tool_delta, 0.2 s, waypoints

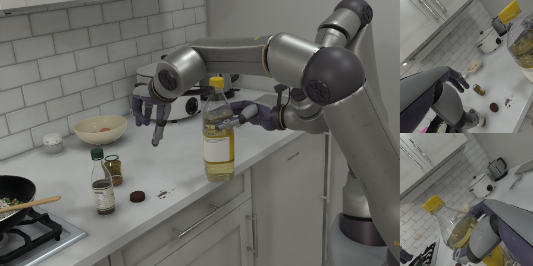R 21 399 1140, -97 21 -10, -10 0 99, 70, tips 16 7 137, 26 93 138, 6 94 138, -16 94 134. L -144 367 1013, -27 94 21, 41 31 -86, 64, tips 17 -12 137, 26 -92 138, 5 -92 138, -11 -31 88. Camera 1505, -2 35 94, 100 7 0

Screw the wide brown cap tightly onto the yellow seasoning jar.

R510637542496500501485t504536495i500482498m499488498r497495500 L498451623476506471501t500500500i500500500m500500500r500500500
